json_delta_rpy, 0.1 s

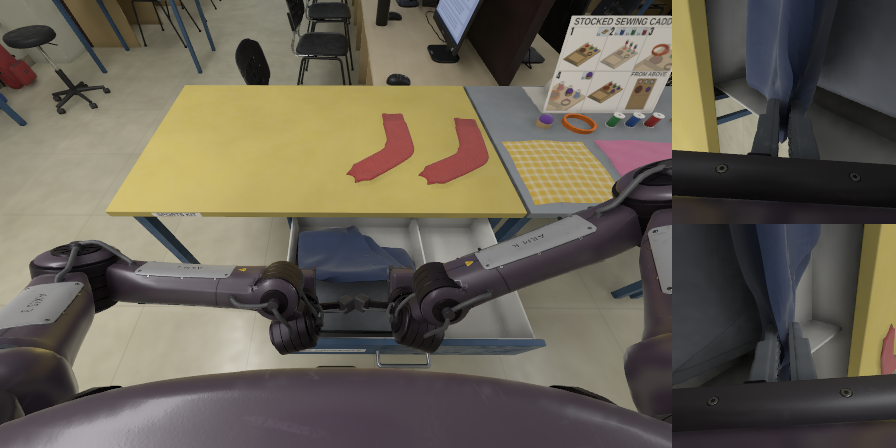R 385 -135 146, 73 -1 -69, 69 0 73, 7. L 384 65 146, 73 0 -68, -68 0 -73, 7. Base. Head 0 55. Camera 127 0 739, 57 0 -82, 0 -100 0

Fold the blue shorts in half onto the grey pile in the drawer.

{"right": {"position": {"x": -5.8, "y": -0.3, "z": -2.8}, "rotation": {"roll": 0.0, "pitch": 1.5, "yaw": 0.0}, "grip": 0.05}, "left": {"position": {"x": -5.8, "y": -0.3, "z": -3.6}, "rotation": {"roll": 0.0, "pitch": 1.4, "yaw": 0.0}, "grip": 0.00}}
